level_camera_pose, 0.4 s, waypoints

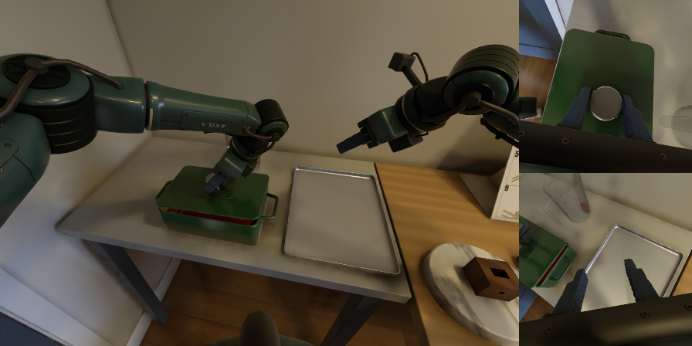R 192 250 393, -32 76 56, 86 0 51, 53. L -108 363 405, -60 80 11, 24 5 97, 42. Base. Head 0 40. Camera 1269, 0 64 77, 100 0 0
R548563348468576556586500551053 L473591351440580511524505597042 B500500500 E500500

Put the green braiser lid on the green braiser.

R548562348467576556586500551053 L473591351441580509524507597032
